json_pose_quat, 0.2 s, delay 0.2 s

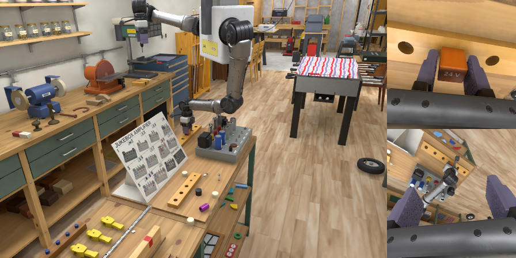R 415 -170 627, 0 0 -100, 0 -100 0, 94. L 189 -122 62, 0 0 -100, -71 -70 0, 40. Base. Camera 735 1448 808, -32 -86 -41, -93 36 -2
{"right": {"position": [0.415, -0.170, 0.627], "rotation": [0.000, -1.000, 0.000, 0.000], "gripper": 0.094}, "left": {"position": [0.189, -0.122, 0.062], "rotation": [0.001, 0.923, -0.385, 0.000], "gripper": 0.040}, "base": [0.000, 0.000, 0.000]}

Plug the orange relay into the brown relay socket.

{"left": {"rotation": [0.000, 0.923, -0.385, 0.000], "gripper": 0.000}}
